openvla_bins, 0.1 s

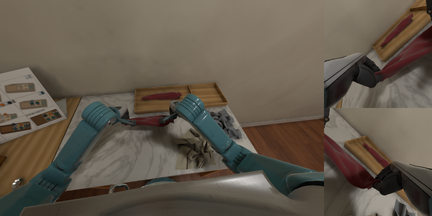R 57 48 545, 0 64 76, -11 -76 64, 0, tips 18 46 122, 21 60 126, 5 49 122. L -174 69 529, 1 64 77, 11 76 -64, 0, tips 16 -46 121, 20 -60 126, 4 -53 122. Base. Camera 1402, 0 -61 -79

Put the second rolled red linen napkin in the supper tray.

133 124 131 126 129 129 0 128 128 128 128 128 128 128 128 128 133 125 131 126 128 128 0 128 128 128 128 128 128 128 128 128 128 128 128
